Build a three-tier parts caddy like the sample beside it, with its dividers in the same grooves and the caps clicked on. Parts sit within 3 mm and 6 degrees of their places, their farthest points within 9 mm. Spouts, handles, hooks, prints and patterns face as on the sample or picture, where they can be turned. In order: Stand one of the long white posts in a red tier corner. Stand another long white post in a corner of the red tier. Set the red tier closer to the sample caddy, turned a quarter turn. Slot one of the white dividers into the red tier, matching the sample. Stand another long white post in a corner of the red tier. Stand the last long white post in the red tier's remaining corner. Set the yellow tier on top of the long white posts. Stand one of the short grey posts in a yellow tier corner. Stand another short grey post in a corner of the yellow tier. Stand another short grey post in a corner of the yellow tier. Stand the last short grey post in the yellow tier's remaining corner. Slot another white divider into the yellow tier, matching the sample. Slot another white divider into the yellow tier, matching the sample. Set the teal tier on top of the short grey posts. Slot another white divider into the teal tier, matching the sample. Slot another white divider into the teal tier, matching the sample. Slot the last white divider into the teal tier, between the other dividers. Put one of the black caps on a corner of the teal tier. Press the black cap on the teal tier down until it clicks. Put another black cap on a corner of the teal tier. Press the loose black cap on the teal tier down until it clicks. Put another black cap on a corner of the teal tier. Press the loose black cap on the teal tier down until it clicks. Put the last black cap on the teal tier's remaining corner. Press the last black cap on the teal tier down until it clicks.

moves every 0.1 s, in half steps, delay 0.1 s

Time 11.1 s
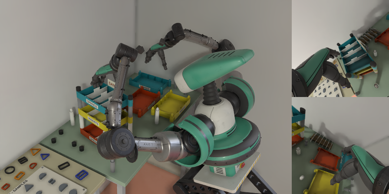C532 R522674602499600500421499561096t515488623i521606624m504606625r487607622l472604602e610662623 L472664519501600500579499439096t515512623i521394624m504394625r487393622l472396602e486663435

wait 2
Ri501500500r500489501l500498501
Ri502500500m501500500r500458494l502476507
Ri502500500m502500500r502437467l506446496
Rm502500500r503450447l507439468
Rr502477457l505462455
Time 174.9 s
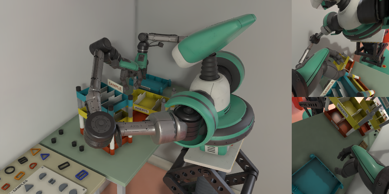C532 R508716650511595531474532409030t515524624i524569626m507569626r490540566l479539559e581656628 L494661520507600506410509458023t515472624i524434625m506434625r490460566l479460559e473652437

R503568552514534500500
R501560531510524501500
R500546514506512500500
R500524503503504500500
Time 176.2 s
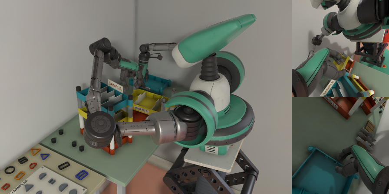C532 R509736660518592535455539420021t515528624i524564626m507564626r490540566l479539559e579663628 L494661520507600506410509458023t515472624i524434625m506434625r490460566l479460559e473652437

R500524500t500504500i500493500m500494500
R500514500t500504500i500493500m500494500
Rt500505500i500498500m500499500
Rt500505499i499497499m500498499
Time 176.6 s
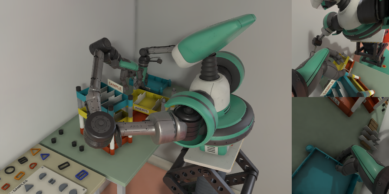C532 R508741660518592535455539420010t515532625i524556626m507556626r490540566l479539559e577665627 L494661520507600506410509458023t515472624i524434625m506434625r490460566l479460559e473652437

Rt501513496i499496498m499496498r500501498l500500498
Rt501518493i498492496m499493496r500500497
R501498501t501518493r500500497l501500497
R500486500r500500497
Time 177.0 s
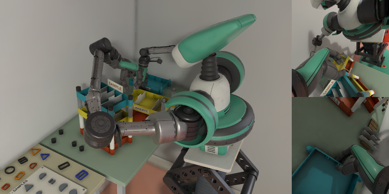C532 R509741660518592535455539420007t515533624i523555625m506556625r490540564l479539558e577665627 L494661520507600506410509458023t515472624i524434625m506434625r490460566l479460559e473652437

R500472500r500500497l501501497
R500456500t501516494r500500497
R501442499r500500497l500500498
R500420497r500501497l500500498
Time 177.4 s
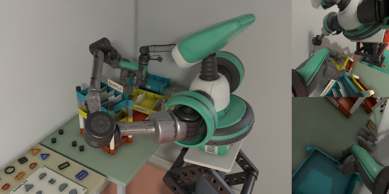C532 R509737660518592534455539419008t515534624i523556625m506557625r490540560l479540555e579663628 L494661520507600506410509458023t515472624i524434625m506434625r490460566l479460559e473652437

R500400497e514460502
R498386496503500500500e511456503
R500384489r499501498l500501499e510458501
R499388472501498499500e511464500
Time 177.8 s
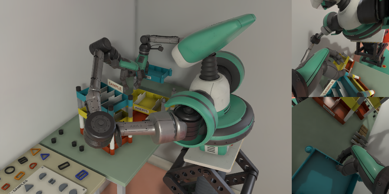C532 R509718659518592535455539420008t515534624i523556625m506557625r491541558l479540553e582656628 L494661520507600506410509458023t515472624i524434625m506434625r490460566l479460559e473652437

R499396458e516464498
R498414441503500497500r500502499l500501499e514474500
R498434426e517480500
R496450411
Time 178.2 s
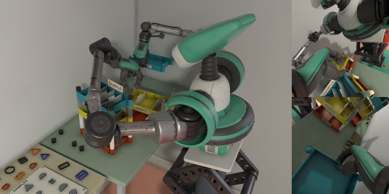C532 R508696650518592536456540420008t515534624i523556625m506557625r490543556l478541551e586649628 L494661520507600506410509458023t515472624i524434625m506434625r490460566l479460559e473652437

R497458398
R497464390501498499500
R496466386
R494468384e491484497
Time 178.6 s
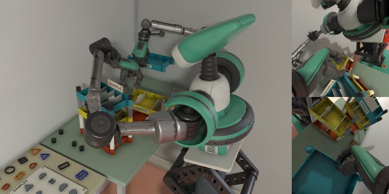C532 R508689632518591536456540420008t515534624i523556625m506557625r490543556l478542551e588647628 L494661520507600506410509458023t515472624i524434625m506434625r490460566l479460559e473652437

R496468383e487480493
R497468384501500499500e480474492
R497470384e470476491
R496468386e464474488
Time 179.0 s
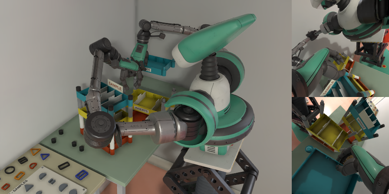C532 R507683606518591537457541420008t515534624i523556625m506557625r490543556l478542551e584642627 L494661520507600506410509458023t515472624i524434625m506434625r490460566l479460559e473653437

R496466386e459474486
R497468384501500499500e450470480
R497468384e447464475
R497470384e447464472
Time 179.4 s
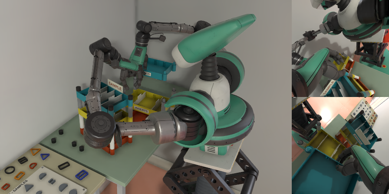C532 R506677585518591537457542420008t515534624i523556625m506557625r490543556l478542551e577638625 L494661520507600506410509458023t515472624i524434625m506434625r490460566l479460559e473652437

R497480387e444470469
R496498400501498499500e445474467
R496516419
R499532452
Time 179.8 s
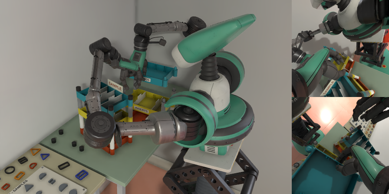C532 R505673563518591538458542420008t515534624i523556625m506557625r490543556l478542551e566632618 L494661520507600506410509458023t515472624i524434625m506434625r490460566l479460559e473652437

R501536479
R501524496
hold
hold
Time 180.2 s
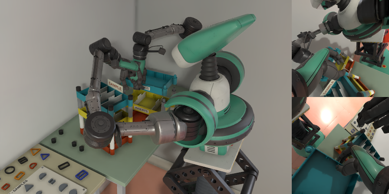C532 R505680556519591538458542420008t515534624i523556625m506557625r490543556l478542551e562633617 L494661520507600506410509458023t515472624i524434625m506434625r490460566l479460559e473652437

hold
hold
hold
R500508500501502501500
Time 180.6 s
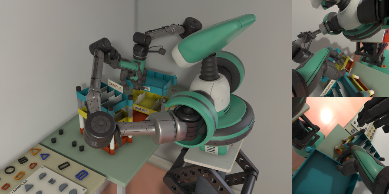C532 R505680556518591538458542420008t515534624i523556625m506557625r490543556l478542551e562633617 L494661520507600506410509458023t515472624i524434625m506434625r490460566l479460559e473652437

R500518500503504503500
R500516500
R500508500
R500502500503500500500
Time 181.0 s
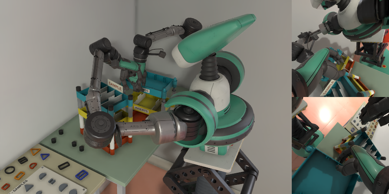C532 R505683556518591538456542421008t515534624i523556625m506557625r490543556l478542551e563634617 L494661520507600506410509458023t515472624i524434625m506434625r490460566l479460559e473652437

hold
hold
hold
hold
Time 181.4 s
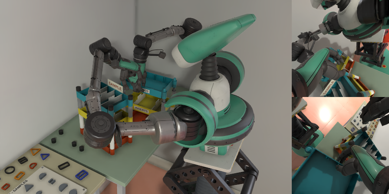C532 R504683556518590539456542421008t515534624i523556625m506557625r490543556l478542551e562634617 L494661520507600506410509458023t515472624i524434625m506434625r490460566l479460559e473652437

hold
R501496499
hold
hold
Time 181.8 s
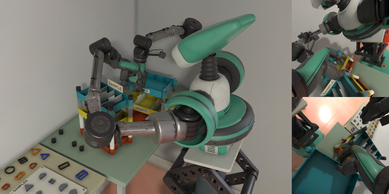C532 R505683556518590539456542421008t515534624i523556625m506557625r490543556l478542551e562634617 L494661520507600506410509458023t515472624i524434625m506434625r490460566l479460559e473652437

R501498499
hold
hold
R501500499500500500500
R503502500
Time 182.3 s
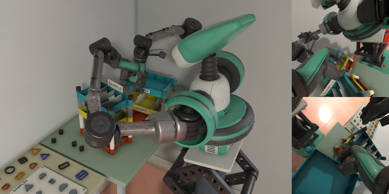C532 R505683556518591539456542421008t515534624i523556625m506557625r490543556l478542551e562634617 L494661520507600506410509458023t515472624i524434625m506434625r490460566l479460559e473652437

R501504501
R500506500500500500500
R500508500
R500510500
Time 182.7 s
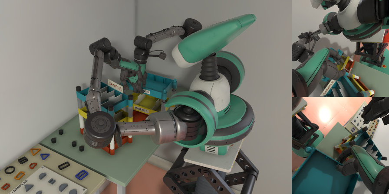C532 R505684556517591538456542421008t515534624i523556625m506557625r490543556l478542551e563634618 L494661520507600506410509458023t515472624i524434625m506434625r490460566l479460559e473652437

hold
R501502499
hold
hold
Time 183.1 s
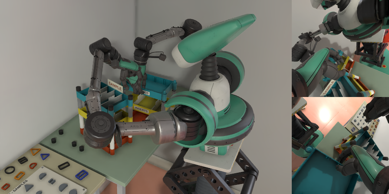C532 R505686556517591538456541421008t515534624i523556625m506557625r490543556l478542551e563635618 L494661520507600506410509458023t515472624i524434625m506434625r490460566l479460559e473652437

R501502499
R501508499
R501512499
R501510499
R501506499
